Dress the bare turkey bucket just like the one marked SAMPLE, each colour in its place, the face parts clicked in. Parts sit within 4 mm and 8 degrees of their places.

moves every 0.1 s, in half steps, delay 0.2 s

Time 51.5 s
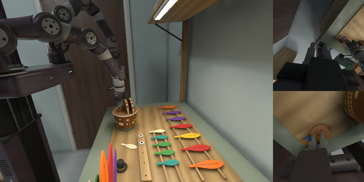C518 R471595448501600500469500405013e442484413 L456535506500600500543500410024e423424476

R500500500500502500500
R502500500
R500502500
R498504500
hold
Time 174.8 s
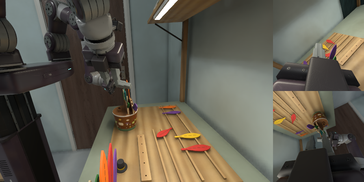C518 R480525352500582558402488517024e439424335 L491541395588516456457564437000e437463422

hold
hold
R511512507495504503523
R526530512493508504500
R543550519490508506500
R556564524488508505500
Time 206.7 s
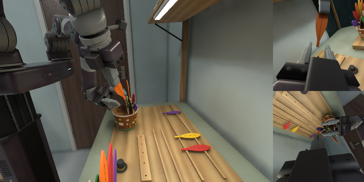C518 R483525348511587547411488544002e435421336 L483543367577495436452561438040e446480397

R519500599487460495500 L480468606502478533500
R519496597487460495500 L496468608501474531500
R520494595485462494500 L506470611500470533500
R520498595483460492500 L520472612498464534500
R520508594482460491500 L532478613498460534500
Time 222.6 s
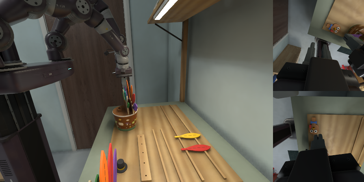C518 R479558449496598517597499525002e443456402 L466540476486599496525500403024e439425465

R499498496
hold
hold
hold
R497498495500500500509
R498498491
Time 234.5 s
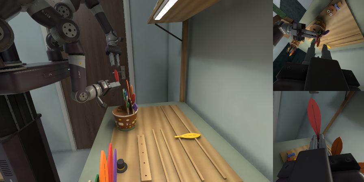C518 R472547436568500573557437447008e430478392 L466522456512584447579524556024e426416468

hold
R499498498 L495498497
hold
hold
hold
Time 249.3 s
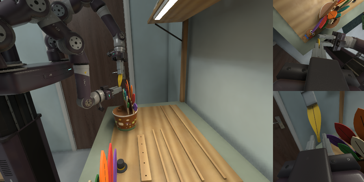C518 R471556445564497577577498436024e430489398 L473535450497594467438472427002e435424459

R490498430478510521500 L489464452505522495500
R508498401465520533500 L488464421508536492500
R518498383461526540500 L500462405507540489500
R522498378463528542500 L515458405504538491500
R522500378464530545500 L532458411504536491500
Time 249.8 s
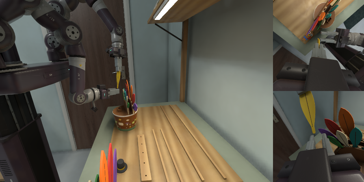C518 R469556432568518571572498431024e432477393 L471528441496596472426479437002e430419451

R519498379466534545500 L545462416504534491500
R515498378468536548500 L556476421505530489500
R513496378471536551500 L561498428505528487500
R510494377475538552500 L545538449506522485500
R508492376479540552500 L527572474505514487500
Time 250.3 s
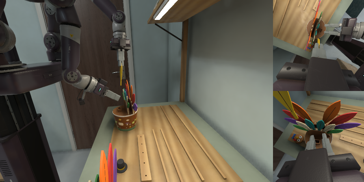C518 R475556399566564539551500414024e437450378 L481519418497598479408489463002e430419439

R505490380483540553500 L510574492504508491500
R504488384485540552500 L502554500502504492500
R504484384488540551500 L497528503
R505482386492542550500e533482440 L495508503500500498500e502506500
R507482386498540549500e523492464 L498500501e502502499
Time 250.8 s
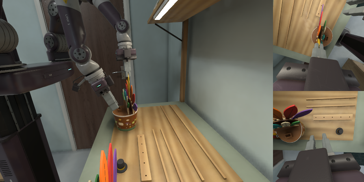C518 R477554367535593508519501402024e439433360 L488533411503599484403499475002e439427433

R509482387503536548500
R506484417502526542500e541516448 Le502504500
R504488450502518533500
R499494477499508520500
hold
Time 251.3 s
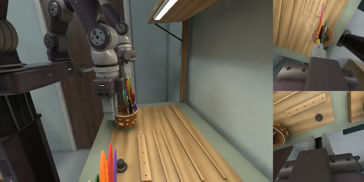C518 R479550340494600502486502401024e447433344 L488535411504599484403499475002e439428433

hold
hold
hold
hold
R501500502
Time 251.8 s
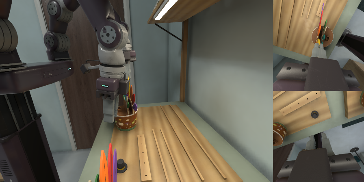C518 R479550337485599503483500401024e450434342 L488535411504599484403499475002e439428433

L500500502
hold
hold
hold
L497498503500500500509
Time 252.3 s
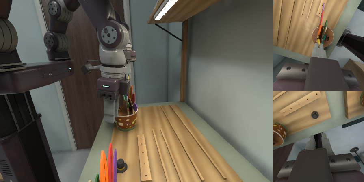C518 R479550337485599502483500401024e450435342 L488535411504599484403499475002e439428433

L498500508
L500502508
hold
L498502501
L498506501
L498506501
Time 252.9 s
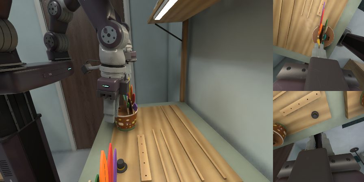C518 R479550337485599502483500401024e450435342 L488535413503599484403499475002e440428433

hold
L500500502
hold
L500502502
L498504501
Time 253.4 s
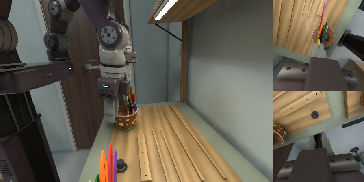C518 R479550337485599503483500401024e450435342 L488537413503599484403499475003e440429433

L498506501
L498508501
L496508501
L496508501
L498508501
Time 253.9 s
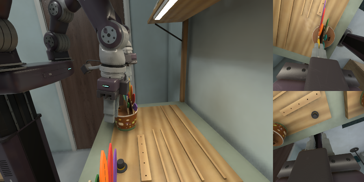C518 R479550337485599503483500401024e450435342 L489538413503599484403499475003e441430433

L498508501
L498508501
L498506501
hold
hold
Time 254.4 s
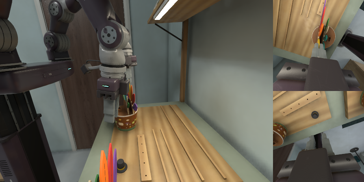C518 R479550337485599502483500401024e450435342 L488541413503599484403499475003e442431433

hold
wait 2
L497498503
hold
hold
L496498501
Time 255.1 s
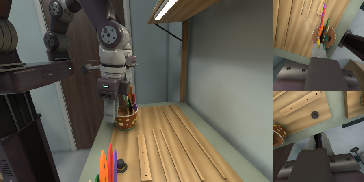C518 R479550337485599503483500401024e450435342 L488541413504599484403499475003e442432433

hold
L498498501500500500510
L498498501500500500507
hold
hold
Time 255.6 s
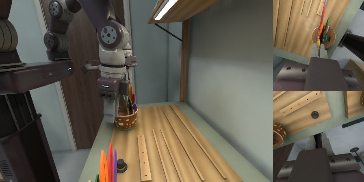C518 R479550337485599503483500401024e450435342 L488541413504599484403499475011e442431433

L497496503
L497476505
L495460513500500498540
L488474540507504498540
L481502569513508497536
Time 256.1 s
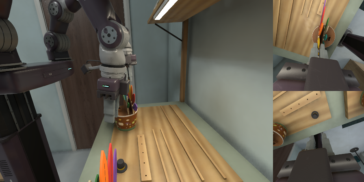C518 R479550337485599503483500401024e450435342 L488538413504599484403500475009e441430433

L479532587515508497500
R500498502 L479550594515504499500
L480560592512504501500
L476564589510504500500
L473568584510506500500
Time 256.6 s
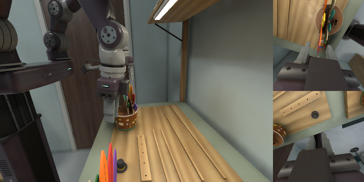C518 R479550337485599503483500401024e450435342 L484544433505600494402503480050e440429440

L472572580510506502500
L470580573508508502500
L468586564503508503500
L470590554503508503500
Re500502500 L470594548504508501500e538576538
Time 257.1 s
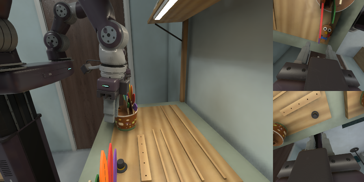C518 R479550337485599503483500401024e450435342 L477563453503600499401502486050e448440450

L468596538502508500500
L470594530500510502500
L479578520500508500500
L489556512500506498500
L495528503
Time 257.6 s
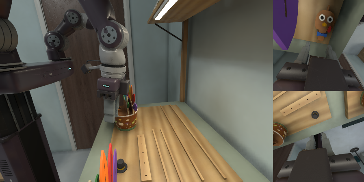C518 R479550337485599502483500401024e450435342 L470588464499600499400499494050e456460460

L496510499
hold
hold
hold
hold
hold
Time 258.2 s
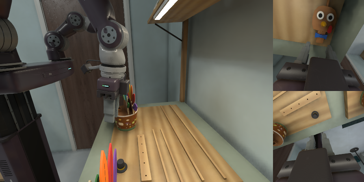C518 R479550337485599502483500401024e450435342 L469594464500600500400500496050e457468462

L500498500
hold
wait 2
L495510495
L492520490
L492526490501500502500
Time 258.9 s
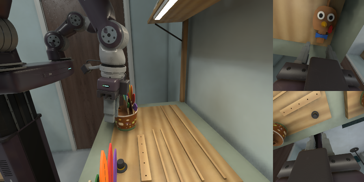C518 R479550337485599502483500401024e450435342 L470594464500600500400500496050e457468462

L495526495
L498518500
L498510500
hold
L498500500
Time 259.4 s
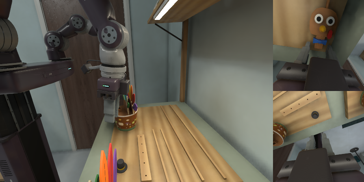C518 R479550337485599502483500401024e450435342 L469600463499600500400499496050e459474461

hold
L498498500500502498460
L498498501500500500460
L498498501500500500460
L498498500500500500477
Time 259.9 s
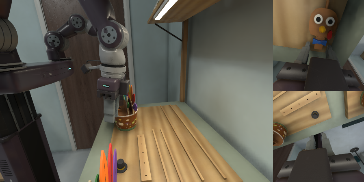C518 R479550337485599502483500401024e450435342 L469601463500600500400500497035e458475460

L498496500
L498484500
L498470500
L498464500
L498466500
